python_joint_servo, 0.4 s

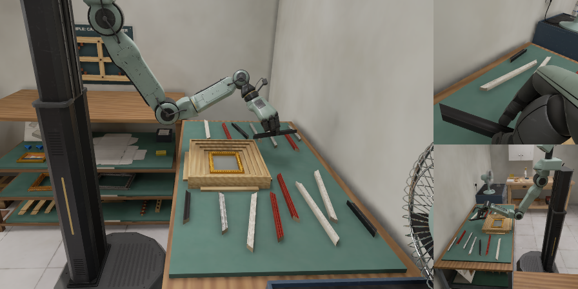R joints -8 24 94 -33 -89 81, 739 -14 151, 40 12 -91, 29 -96 0, 4, tips 20 40 149, 22 71 150, 8 54 76, -13 52 67. Torso joints 702. Base. Camera 374 -1217 614, 9 91 -40, 100 -8 4
arm.servo_j([-0.137, 0.423, 1.647, -0.576, -1.546, 1.417])
arm.gripper.move(0.004)
arm.move_thumb(0.020, 0.040, 0.149)
arm.move_index(0.022, 0.071, 0.150)
arm.move_middle(0.008, 0.054, 0.076)
arm.move_ring(-0.013, 0.052, 0.067)
torso.move(0.702)
base.move(0.000, 0.000, 0.000)

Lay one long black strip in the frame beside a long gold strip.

arm.servo_j([0.084, 0.229, 1.890, -0.138, -1.370, 0.821])
arm.gripper.move(0.001)
arm.move_thumb(0.023, 0.057, 0.143)
arm.move_index(0.024, 0.054, 0.143)
